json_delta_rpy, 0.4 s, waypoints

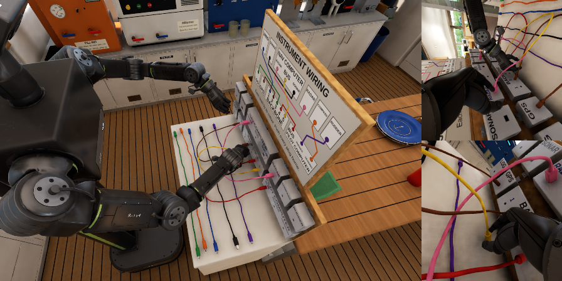R 596 40 825, 22 0 -98, 58 80 13, 11, tips 12 22 104, 13 56 105, 5 37 63, -8 34 56, -18 33 50. L 567 188 1013, 70 0 -72, 1 100 0, 14, tips 13 -20 105, 13 -58 105, 5 -37 63, -8 -34 56, -18 -33 50. Base. Camera 353 -406 1661, 13 56 -82, 97 -24 -1

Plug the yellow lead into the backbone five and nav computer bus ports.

{"right": {"position": {"x": 0.8, "y": 0.0, "z": -1.0}, "rotation": {"roll": -0.3, "pitch": -0.7, "yaw": 0.1}, "grip": 0.06, "thumb": {"thumb_x": 0.0, "thumb_y": 6.0, "thumb_z": 0.0}, "index": {"index_x": 0.0, "index_y": -4.0, "index_z": 0.0}, "middle": {"middle_x": -0.1, "middle_y": -0.1, "middle_z": 0.0}, "ring": {"ring_x": 0.0, "ring_y": 0.0, "ring_z": 0.1}, "little": {"little_x": 0.2, "little_y": 0.0, "little_z": 0.0}}, "left": {"position": {"x": 0.2, "y": -0.2, "z": -0.1}, "thumb": {"thumb_x": 0.0, "thumb_y": 0.2, "thumb_z": 0.0}, "index": {"index_x": 0.0, "index_y": -0.6, "index_z": 0.6}, "middle": {"middle_x": -0.1, "middle_y": 0.1, "middle_z": 0.0}, "ring": {"ring_x": -0.1, "ring_y": -0.1, "ring_z": -0.4}, "little": {"little_x": 0.4, "little_y": -0.1, "little_z": 0.2}}, "base": {"forward": -0.4, "left": 0.0, "turn_left": 0.0}}
